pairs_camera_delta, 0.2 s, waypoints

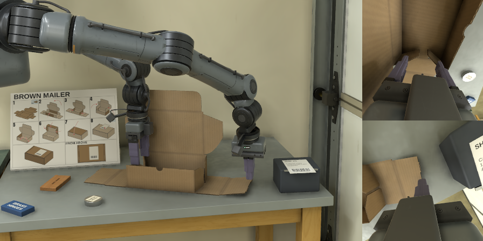R 210 164 1703, 9 89 44, 95 5 -29, 0. L -132 116 1801, 4 96 26, -30 26 -92, 74. Base. Camera 1471, -3 -97 -26

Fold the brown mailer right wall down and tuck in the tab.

R: position x=-2 y=+1 z=-1 rotation rx=-0.1 ry=+0.0 rz=+0.1 | L: position x=-5 y=+13 z=+4 rotation rx=+1.2 ry=+0.0 rz=+0.0 grip=+1 | base forward=+0 left=+0 turn_left=+0.0
